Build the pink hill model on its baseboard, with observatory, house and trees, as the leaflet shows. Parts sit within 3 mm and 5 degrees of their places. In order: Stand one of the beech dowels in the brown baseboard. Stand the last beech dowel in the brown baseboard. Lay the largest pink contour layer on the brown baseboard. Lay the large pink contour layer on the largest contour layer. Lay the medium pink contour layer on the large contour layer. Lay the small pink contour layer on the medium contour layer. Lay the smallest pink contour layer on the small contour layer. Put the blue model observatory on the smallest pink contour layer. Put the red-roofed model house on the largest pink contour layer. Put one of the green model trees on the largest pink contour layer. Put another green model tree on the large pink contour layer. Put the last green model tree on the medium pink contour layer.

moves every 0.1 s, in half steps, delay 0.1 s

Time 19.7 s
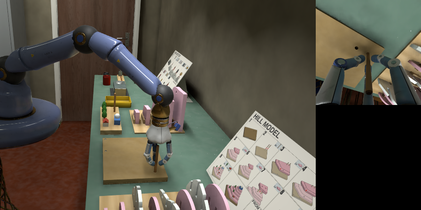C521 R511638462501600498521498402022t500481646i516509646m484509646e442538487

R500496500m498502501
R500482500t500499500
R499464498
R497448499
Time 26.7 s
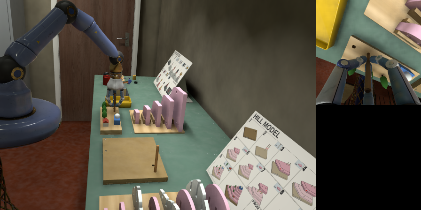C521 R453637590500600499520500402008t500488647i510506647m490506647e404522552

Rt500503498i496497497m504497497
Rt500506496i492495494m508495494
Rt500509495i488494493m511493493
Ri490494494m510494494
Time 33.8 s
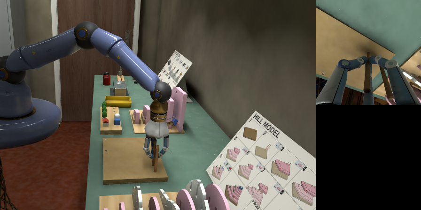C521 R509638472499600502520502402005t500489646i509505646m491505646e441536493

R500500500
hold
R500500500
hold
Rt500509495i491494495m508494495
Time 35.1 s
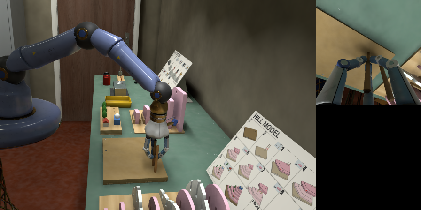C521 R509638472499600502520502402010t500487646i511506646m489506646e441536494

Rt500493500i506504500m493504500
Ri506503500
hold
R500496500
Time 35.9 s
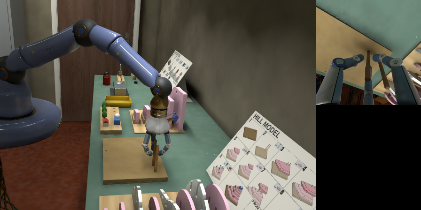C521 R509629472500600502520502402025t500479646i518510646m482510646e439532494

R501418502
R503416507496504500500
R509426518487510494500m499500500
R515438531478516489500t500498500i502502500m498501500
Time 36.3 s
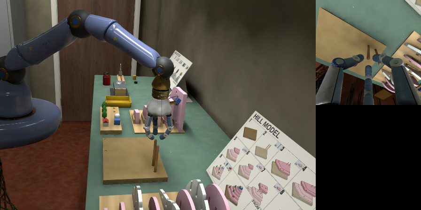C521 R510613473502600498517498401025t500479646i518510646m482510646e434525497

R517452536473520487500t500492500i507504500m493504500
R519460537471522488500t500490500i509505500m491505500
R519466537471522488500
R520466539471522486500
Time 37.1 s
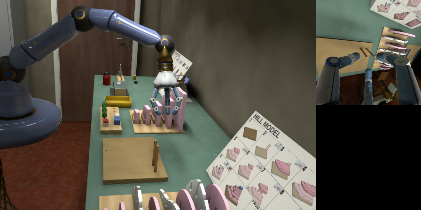C521 R518596487513589457482459411047t500469646i527515646m473516646e431526523

R520466539471522486500
R521468537471520486500
R516474530476516488500
R511480522482514492500
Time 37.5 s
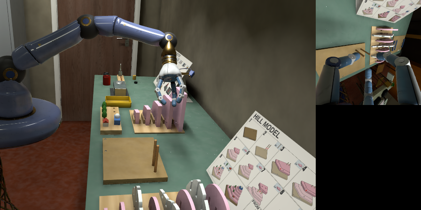C521 R523589494513578438466445424047t500469646i527515646m473516646e433535531

R507488512490508496500
hold
hold
hold
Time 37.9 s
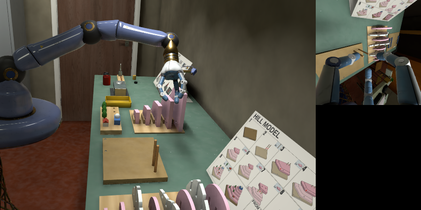C521 R524587496512575435462443427047t500469646i527515646m473516646e434538532

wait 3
B500501500
B501506500
B503514501
B505523501
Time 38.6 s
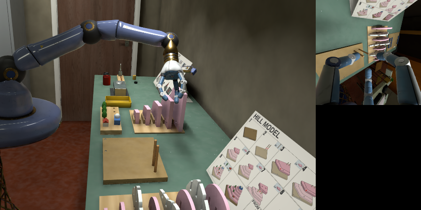C521 R523587498513575435462443427047t500469646i527515646m473516646e434538535

B507531501
B509539502
B510545502
B511551502
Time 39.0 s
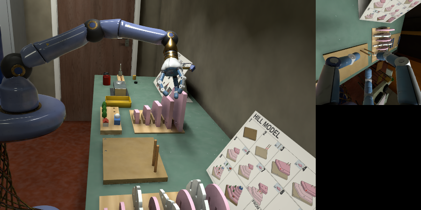C521 R524587516513575435462443427047t500469646i527515646m473516646e435538551

B512556502
B513560503
B514562503
B514563503
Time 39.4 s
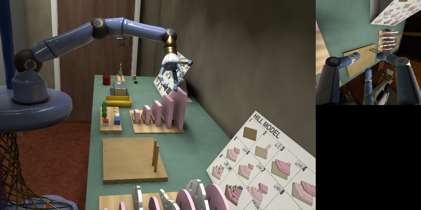C521 R525587542513575435463443427047t500469646i527515646m473516646e435538577

B514563503
B513562503
B513558503
B512555502
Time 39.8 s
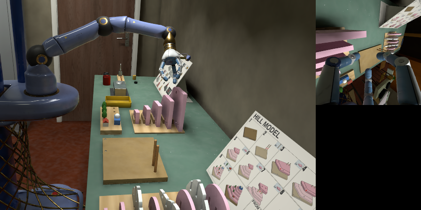C521 R525587570514575435464443427047t500469646i527515646m473516646e436538604

B511550502
B509544502
B508537502
B507529501
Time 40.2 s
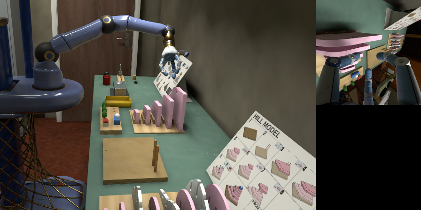C521 R525587590514574435464443426047t500469646i527515646m473516646e436538624

B505521501
B502512500
hold
hold
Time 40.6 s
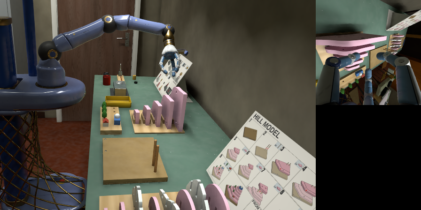C521 R525587597514574435464443426047t500469646i527515646m473516646e436538630

hold
hold
hold
hold
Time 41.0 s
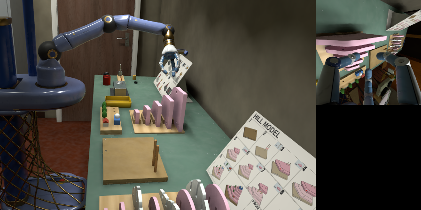C521 R526587596514575435464443426047t500469646i527515646m473516646e436538630

R511512511
R522528523498500501500
R532544530
R535552527499500503500
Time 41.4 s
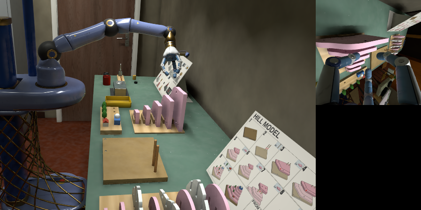C521 R530592600514574434464442427047t500469646i527515646m473516646e440547629

R529554508
R523554487
R514548475500500500500
R511542468
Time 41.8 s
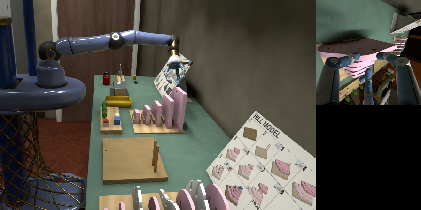C521 R534603599513574434465441427047t500469646i527515646m473516646e447560623

R510540466
R509540464t500502500i499499500m502499500
R509536468t500508500i494497500m507496500
R507530474t500512500i491495500m510494500
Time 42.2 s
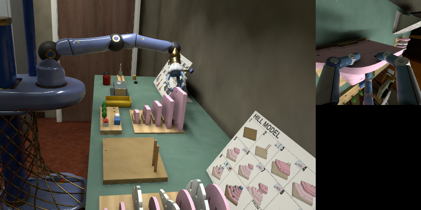C521 R536612592513574434465441427042t500471646i526514646m475514646e448561621

R504518483t500512500i491495500m510494500
Rt500505500i492495500m504498500
Rt500499500i496498501m499500500
Rt500503499i498500499m505496498
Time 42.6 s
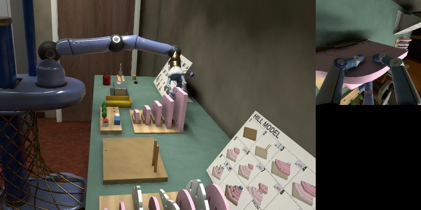C521 R536614590513574434465441427026t500480647i517509647m480512647e448562621

Rt500509496i493497496m512492494
Rt500514494i488494493m518489491
Rt500513494i486494493m519488490
Ri489497495
Ri492500497m517487491
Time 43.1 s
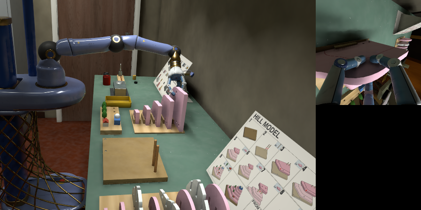C521 R536614590513574434465441427018t500484645i512505643m481512647e448562621

Ri492501497
Ri492502497m517486490
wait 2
R500474500i492503497m516485490
R500450496
R500440474503500492500
R502446445505502485500t499509496i492504498m517484490
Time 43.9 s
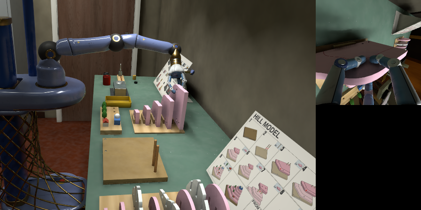C521 R537608589513574434465442427018t500485645i512505643m481512647e447556621

R501462418507502475500i491497495m519489490
R504478397510502470500
R502486392509502468500
R503488389509502468500
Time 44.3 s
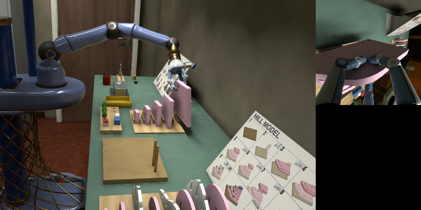C521 R537601571525574438454453425017t500486645i512502642m481513647e441540620

R503490389511502468500i491501497m517486491
R501490390511502468500
R494488388511502468500
R486488389510502466500i491503497
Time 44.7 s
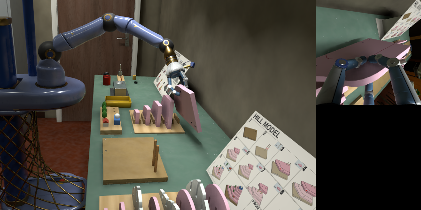C521 R538599548541571442443470423016t500486645i511502642m481513647e439531611

R474488392512502465500
R463490396513502467500
R452490396513504469500i491504497m517485490
R442490403513504469500
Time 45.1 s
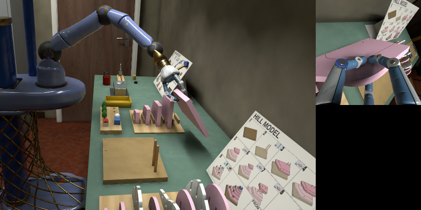C521 R532596526556564447437491423016t500487644i511502642m481513647e434521597

R433490413512504471500
R424488418512504471500
R416490426513504473500i491505497
R410490433514504475500e421462405
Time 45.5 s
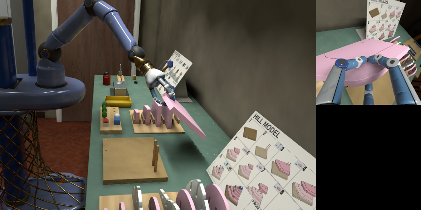C521 R517594508567555450434511425015t500487644i511502642m481512647e421511577

R409490440512502476500e422472419
R408492442513502478500i491506497
R405494441513504478500
R406496443513504478500
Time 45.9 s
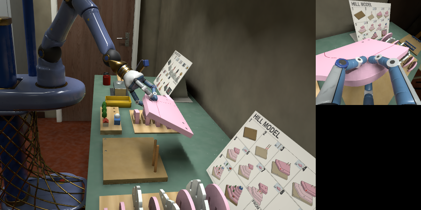C521 R498592496574547452436528429015t500487644i510503642m480512647e405506563

R407498447513502480500
R415502450513502480500
R437512461509502486500i491506498m518485489
R465522477505500491500
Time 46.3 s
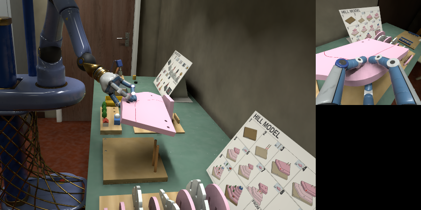C521 R479591485579539453439544434015t500487644i510503642m480512647e394505554

R486520491503500497500
Ri494499497m520489490
hold
hold
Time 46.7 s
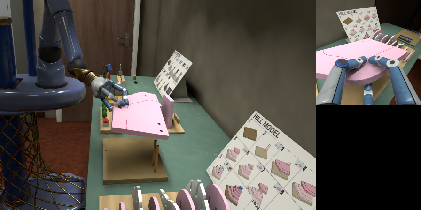C521 R476594484580538454440546434015t500487644i510503642m479512647e394507552

hold
Ri492502497m517487491
hold
hold
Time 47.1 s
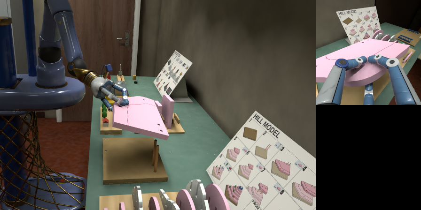C521 R476594484580538454440546434015t500487644i511501642m481513647e394507552

R499510498504502499500m516486491
R501520497507506495500
R502526499509506494500
R502524499509506494500
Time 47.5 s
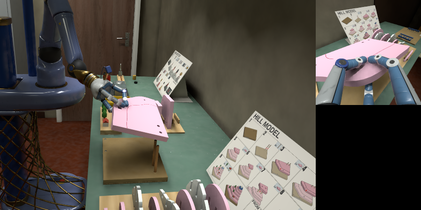C521 R476597483580537453440550438015t500487644i510501642m480512647e395509550

R500524500509506496500t500507496i492503497m516485490
R500522500509506496500
R500514500
hold
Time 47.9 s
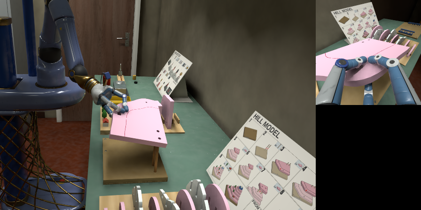C521 R476602483579538452439555443015t500487644i510502642m480512647e396511547

hold
hold
Ri492504497
hold
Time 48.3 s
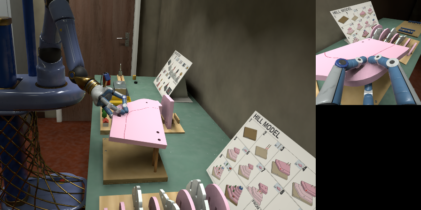C521 R476602483579538452439555443015t500487644i510502642m480512647e396511547

hold
R501502504
R503504507
hold
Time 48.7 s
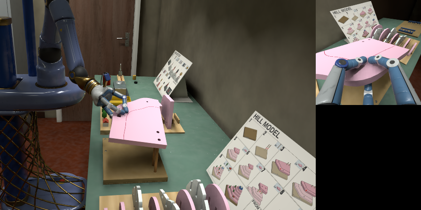C521 R477603484579538452439555444015t500488644i510502641m479511647e397511547

R501502504
R500502500
R500504500
R500506500
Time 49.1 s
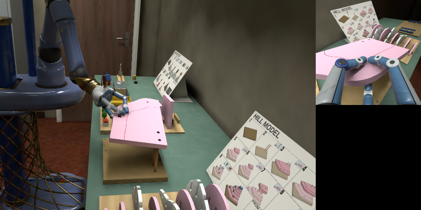C521 R477603484579538452439555443015t500488644i510502641m479511647e397511547

R500510500
R500510500
R500510500499500498500
R494516502495500493500e515514490
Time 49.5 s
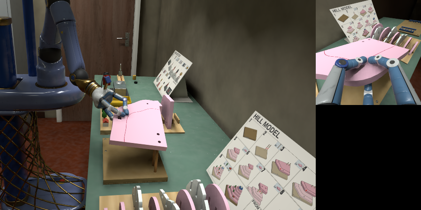C521 R477606484579538452439555443015t500488644i510502641m479511647e398513546

R491524504492500490500i492504498m518485490
R493528505491498489500
R495528504488498487500
R493532503488500486500t500506497i494500497m521490490
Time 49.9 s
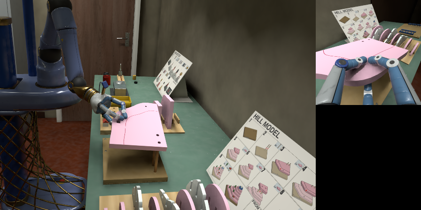C521 R476611485582528451444556439015t500488644i509502642m478511647e402518541

R493536503488500486500
R494534502488498487500
R496530501490498491500m519487490
R499524503
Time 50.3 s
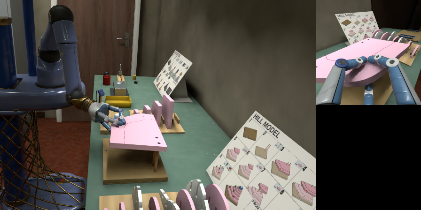C521 R474617485584517449449555434015t500488644i510501641m481513647e405528534

R499520503497500497500i492502497m516486490
R501512502
R500504500499500498500
R500500500i492503497m516486490
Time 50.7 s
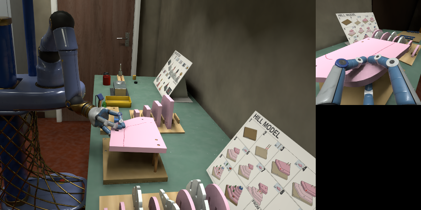C521 R474620486585515449450555433014t500488644i510501641m480512647e406532532

hold
hold
hold
R499514498506500500500t500508496i489502496m519483488
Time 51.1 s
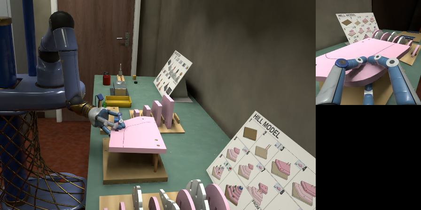C521 R474620486585515449450555433014t500488644i510501641m480512647e406532532

R497530499513502499500t500512493i485500492m524481484
R497546499511502500500t500513493i484500492m525480484
R499552498
R500552500i486501493m525481483
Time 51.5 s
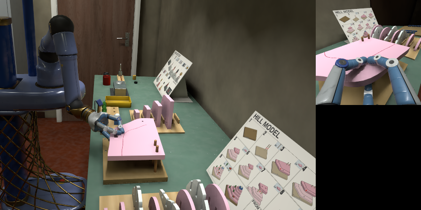C521 R474629485584518449450559437013t500489643i508500640m479511647e407538529

R500544500t500508495i490501495m520485488
R498524501t500503499i497501499m507494497
R498508501t500499500i501500500m499500500
Rt500498500i502501500m499500500
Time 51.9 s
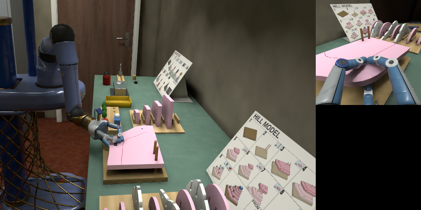C521 R474635485584518449449559437014t500488644i508500640m478513648e408543526

Rt500498500m499500500
Rt500498500i503502501m499500500
Rt500493501i507506502m496502499
Rt500485502i514512504m492505498
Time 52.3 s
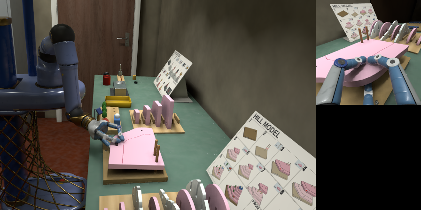C521 R474635485584518449449559437021t500484644i512502641m476514648e408543526

Rt500480503i519514505m488507499
Rt500480502i519514504m488507500
hold
Rt500493500i507506501m495503500
